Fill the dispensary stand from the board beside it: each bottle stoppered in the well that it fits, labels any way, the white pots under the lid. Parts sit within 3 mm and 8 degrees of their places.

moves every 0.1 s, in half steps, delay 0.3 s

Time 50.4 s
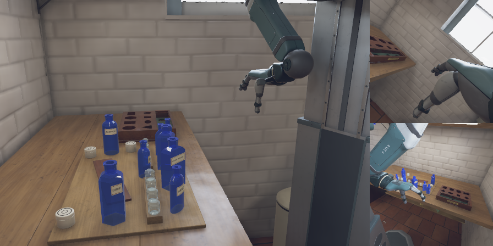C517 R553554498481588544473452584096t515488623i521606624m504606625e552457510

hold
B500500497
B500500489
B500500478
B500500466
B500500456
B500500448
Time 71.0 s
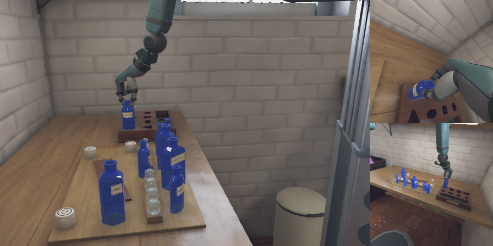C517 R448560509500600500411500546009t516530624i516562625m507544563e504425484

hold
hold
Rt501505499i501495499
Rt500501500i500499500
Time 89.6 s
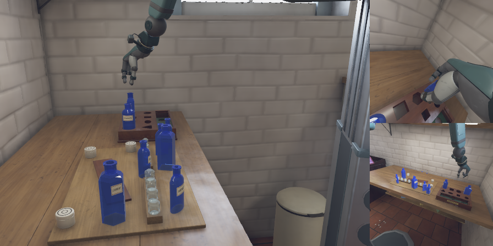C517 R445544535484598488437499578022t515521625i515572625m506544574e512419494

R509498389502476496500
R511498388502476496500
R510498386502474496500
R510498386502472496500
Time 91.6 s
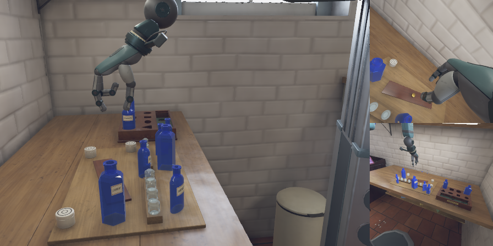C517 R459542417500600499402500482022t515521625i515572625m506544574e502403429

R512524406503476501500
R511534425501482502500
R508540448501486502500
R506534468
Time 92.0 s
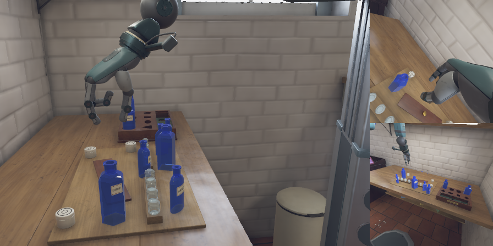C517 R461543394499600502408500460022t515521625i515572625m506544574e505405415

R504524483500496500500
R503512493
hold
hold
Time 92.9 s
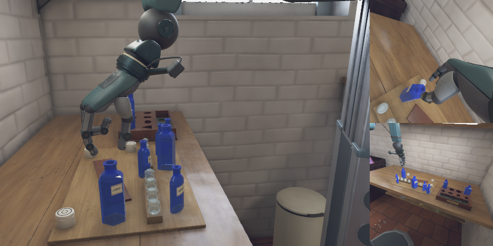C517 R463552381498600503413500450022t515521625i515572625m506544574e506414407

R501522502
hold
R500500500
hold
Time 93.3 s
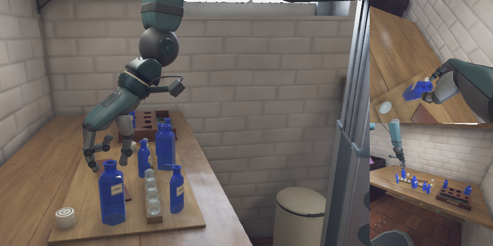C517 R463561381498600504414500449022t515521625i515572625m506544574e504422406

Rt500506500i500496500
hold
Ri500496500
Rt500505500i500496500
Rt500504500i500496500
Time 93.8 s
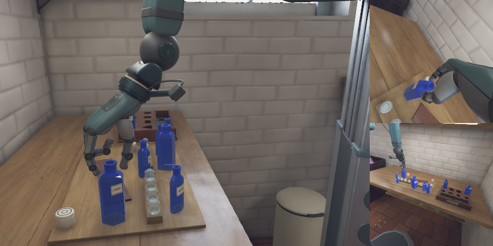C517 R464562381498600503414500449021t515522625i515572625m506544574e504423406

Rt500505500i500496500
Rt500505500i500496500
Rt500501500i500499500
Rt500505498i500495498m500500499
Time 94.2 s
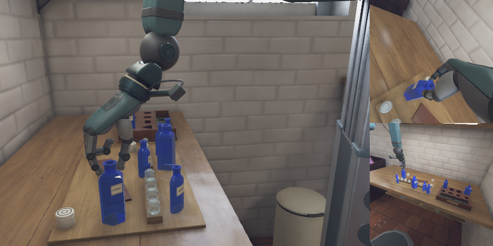C517 R464562381498600503414500449013t515528625i516568625m506544574e504423406

Rt501510497i501490497m501500497
Rt501513496i501488497
Rm500500497
Rt502513496i502488497m500500497
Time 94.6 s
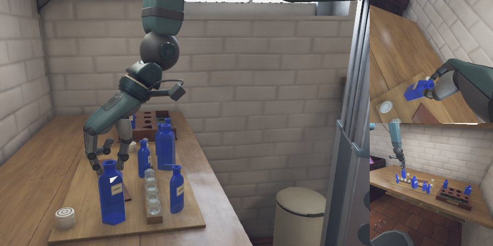C517 R464562381498600503414500449010t515530625i516566625m506544574e504423406

Rm500500497
Rm500500497
R500498500
R499490503500500500500m500500497
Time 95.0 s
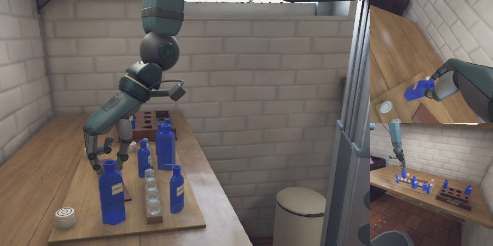C517 R464562381498600503414500449008t515531624i515564625m506544570e504423406

R499478506
R498460515500502500500m500500497
R499444529500506500500
R494438548500510500500
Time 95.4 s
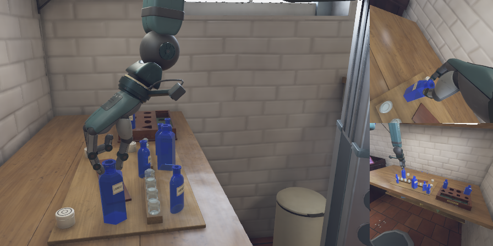C517 R463561381498600504414500449008t515532624i516565625m507544567e504423406

R492442568500514500500m500501498
R488452587500520500500
R486464600500522500500
R486474607500524500500
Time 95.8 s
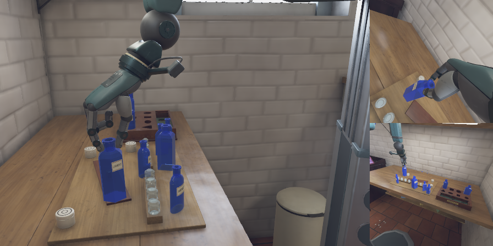C517 R463551387498600504412500453008t515532624i516565625m507544564e505412410

R486478612500526500500
R486480612502526499500
R486480612502524499500
R486480612502526499500
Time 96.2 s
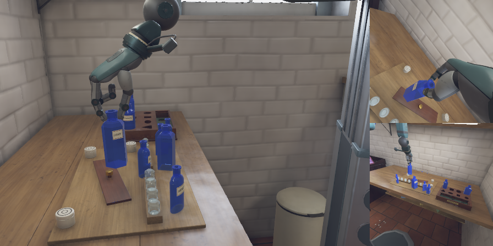C517 R460542407498600503405499468008t515532624i516565625m507545563e503403423

R486478612500526500500
R488478613500526500500
R486478614500526500500
R488480613500524500500
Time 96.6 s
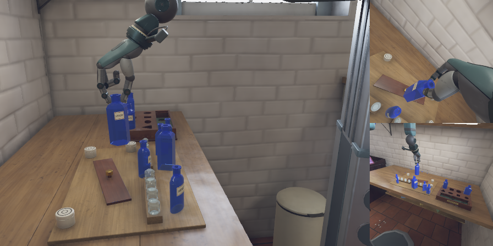C517 R457538430500600503401500487008t515532624i516565625m507545563e503399438

R486480612500524500500
R488480613500524500500
R488478613500522500500
R489478612500522500500
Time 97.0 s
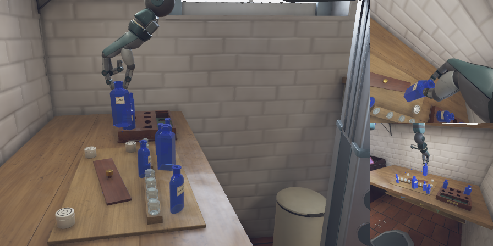C517 R455534454500600503400500506008t515532624i516565625m507545563e504395452

R487478613501522502500
R489480612501520502500
R489480612500520500500t503512497
R489478612500520500500
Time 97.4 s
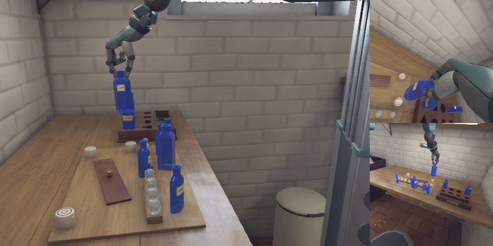C517 R452530474501600503402500521008t515532624i516565625m507545563e508393465

R489478612500518500500
R488480611500518500500
R488484611500518500500
R489496608501516502500
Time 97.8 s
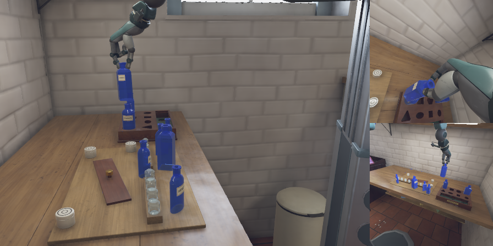C517 R449525501501600502408500538008t516532624i516565625m507545563e512393476

R491508604501514502500
R493530591500512500500
R493552577500510500500
R495574557501506502500
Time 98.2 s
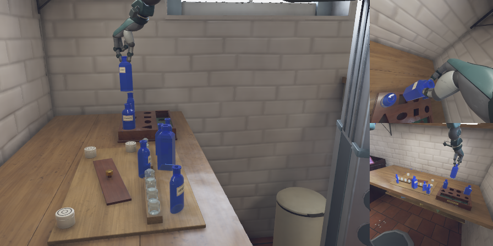C517 R446522521502600502413501549008t516532624i516565625m507545563e515397485

R497586537501504502500
R498586520501502502500
R500574507
R501552502
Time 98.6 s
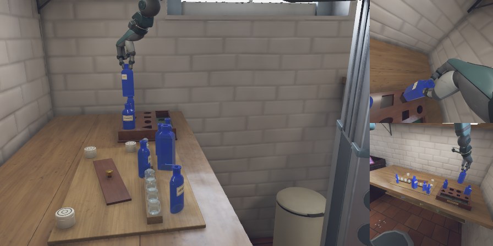C517 R444533541502600502418501557008t516532624i516565625m507545563e513412493

R502530499
R502514499
hold
hold
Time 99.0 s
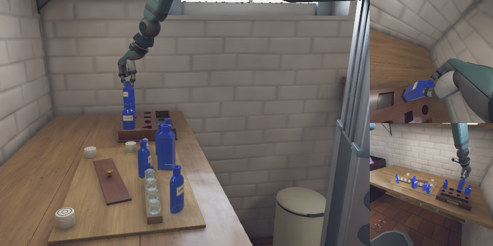C517 R444548543502600502418501558008t516532624i516565625m507545563e512426496

R500498500
R500500500
R501506502
R503514501
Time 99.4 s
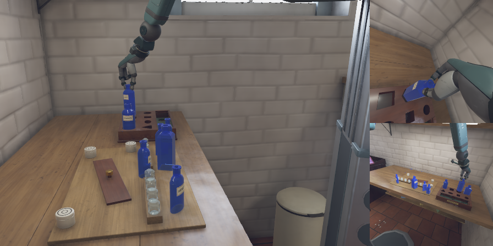C517 R444551543502600502418500558008t516532624i516565625m507545563e512428496

R501522502
R498526501
R500518500
hold
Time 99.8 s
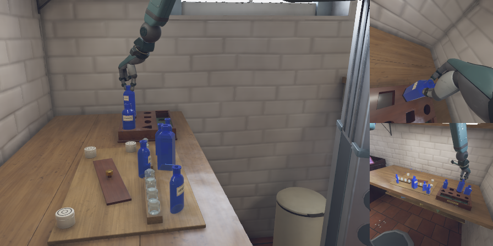C517 R444552544502600502418500558008t516532624i516565625m507545563e512430496

hold
hold
R501510497
R502520496
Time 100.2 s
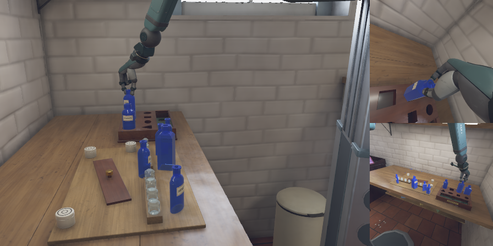C517 R444556544502600502418500558008t516532624i516565625m507545563e511433496

R502522496
R502520499
R502516499
R500510500
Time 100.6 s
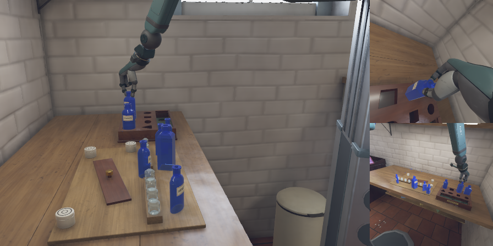C517 R444558543502600502418500558008t516532624i516565625m507545563e511435496

hold
Rt501512497i501487496
hold
hold
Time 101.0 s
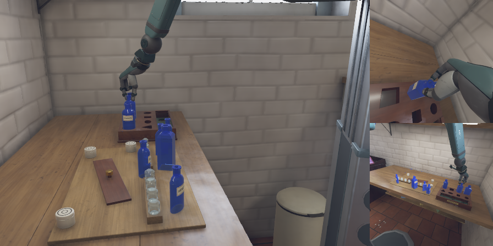C517 R444562543502600502418500558008t516532624i516565625m507545563e511439496

R500500500t501506498i501494498
Rt501500500i501500500
Rt500498500i500502500
Rt500496500i500504500
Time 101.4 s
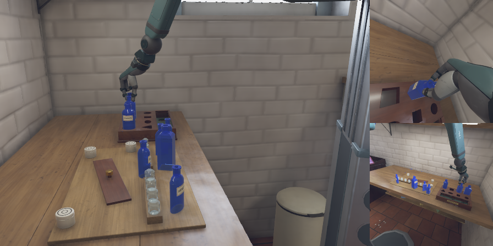C517 R444562543501600502418500558008t516531625i515564625m507545563e511439496

Rt500491500i500508500m500499503
Ri500508500m500499507
Rt500495500i500503500m500498507
Rm500499507
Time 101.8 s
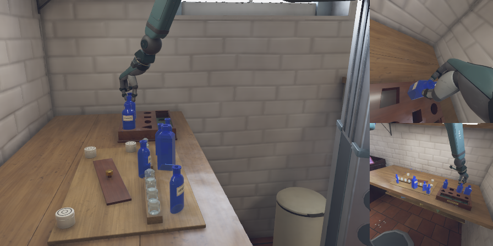C517 R444562543501600502418500558013t516528625i516568625m507545563e511439496

Rm500500505
Rt499500500
Rm500501502
hold
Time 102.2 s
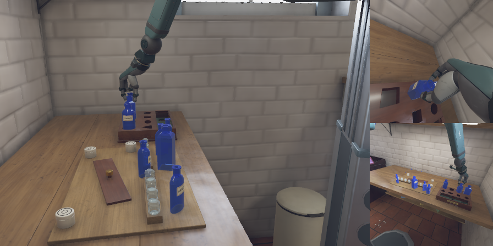C517 R444562543501600502418500558021t516522625i516573625m507543571e511439496

hold
R502490499
R502476496
R504458488
R510444478500496500500
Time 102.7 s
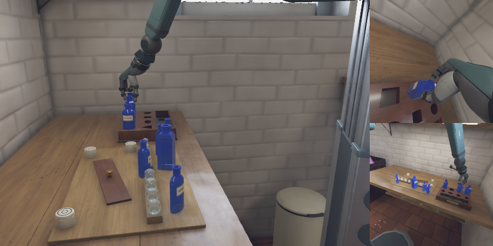C517 R444562543502600502418500558022t515521625i516572625m507544574e511439496

R516440457502494499500
R523446439502490499500
R531462420501488497500
R537476407501486497500
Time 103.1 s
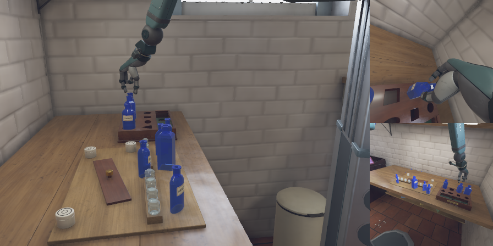C517 R446552539501600503417499556022t515522625i516572625m507544574e511429496

R540488400502484496500
R542494397503482498500
R541498395503482498500
R541498395501480497500
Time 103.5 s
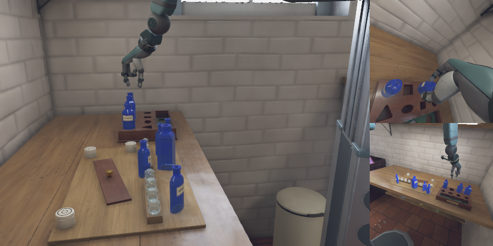C517 R453545522502600505412499548022t515522625i516572625m507544574e510413490

R540496393501480497500
R538496394502478499500
R539496396503476498500
R541498395503476498500
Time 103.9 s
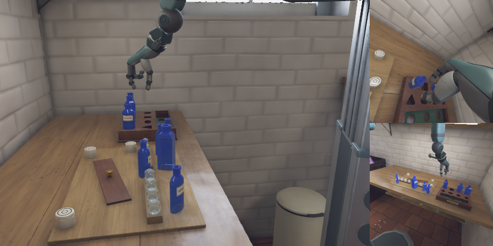C517 R463544500502600507406500535022t515522625i516572625m507544574e508406481

R540496393502474499500
R540496393502474499500
R541500395502472499500
R541504395502470499500
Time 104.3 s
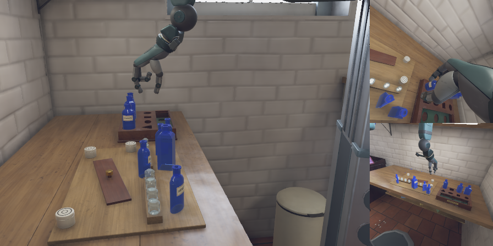C517 R472543478501599510402500518022t515522625i516572625m507544574e505402471

R538512401502470499500
R534522411502472499500
R527534429500478500500
R520540448500484500500
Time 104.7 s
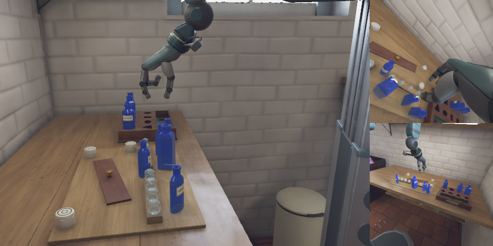C517 R480543456499599513400500496022t515522625i516572625m507544574e502402457

R512534469500490500500
R507524484
R503512493
hold
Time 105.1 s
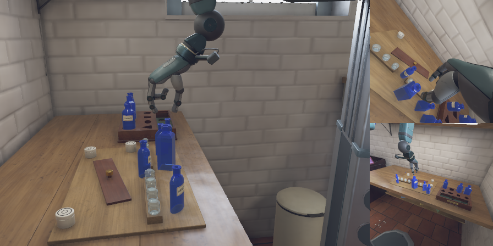C517 R486550443498599514402500481022t515522625i516572625m507544574e498410445

hold
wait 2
R499520498
R499540498
R498546501
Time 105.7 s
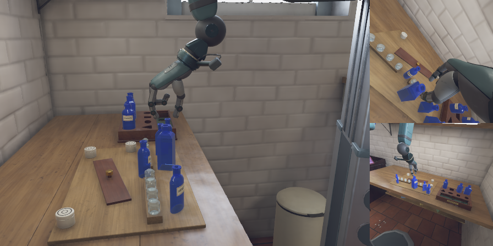C517 R486552441498599514402500480022t515522625i516572625m507544574e497413443

R497538502
R499522503
hold
hold
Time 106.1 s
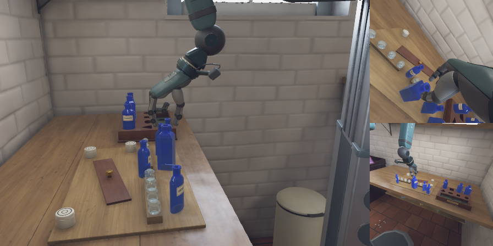C517 R486559441498599513402500480022t515522625i516572625m507544574e495420443

R500500500
Rt500506500i499496500
hold
Rt500506500i499496500
Rt500505500i500495500
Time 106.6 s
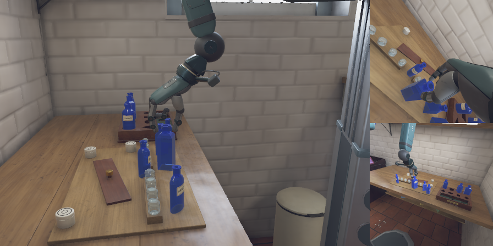C517 R486562442498599514402500481021t515522625i516572625m507544574e495423444

Rt500505500i500495500
Rt500505500i500495500
Rt500501500i500495500
Rt501504499i501497499
